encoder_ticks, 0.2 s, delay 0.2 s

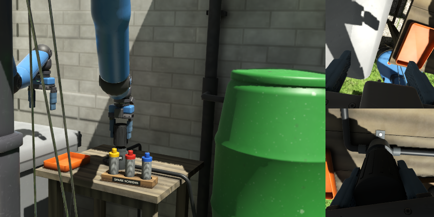R joints -22 31 60 0 -92 -168, 583 -18 939, 0 0 -100, 16 -99 0, 59. L joints 14 23 91 0 -114 -14, 547 336 1030, 0 0 -100, 0 -100 0, 94. Torso joints 815. Base. Camera -794 -678 1297, 93 33 -16, 34 -94 4
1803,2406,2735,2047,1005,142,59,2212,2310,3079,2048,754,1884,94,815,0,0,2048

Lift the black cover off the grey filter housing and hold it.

1803,2409,2843,2047,894,141,49,2212,2310,3078,2048,755,1884,94,815,0,0,2048
